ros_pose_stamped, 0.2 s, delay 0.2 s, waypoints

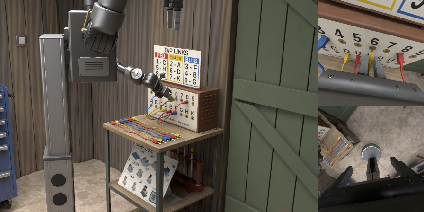R 378 -78 1444, 0 0 -100, 0 -100 0, 110. L 523 513 985, 69 37 -62, 48 -88 0, 15. Base. Camera 0 -1576 1510, 20 94 -26, 98 -21 2
right_pose: {position: {x: 0.3783, y: -0.0778, z: 1.4441}, orientation: {x: -1.000, y: 0.000, z: 0.000, w: 0.000}}
right_gripper: {position: 0.1100}
left_pose: {position: {x: 0.5229, y: 0.5132, z: 0.9852}, orientation: {x: -0.873, y: -0.221, z: -0.420, w: 0.108}}
left_gripper: {position: 0.0155}
base: {forward: 0.0000, left: 0.0000, turn_left: 0.000}

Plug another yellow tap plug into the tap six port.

right_pose: {position: {x: 0.3784, y: -0.0775, z: 1.4441}, orientation: {x: -1.000, y: 0.000, z: 0.000, w: 0.000}}
left_pose: {position: {x: 0.5414, y: 0.5237, z: 0.9860}, orientation: {x: -0.873, y: -0.221, z: -0.421, w: 0.110}}
left_gripper: {position: 0.0000}
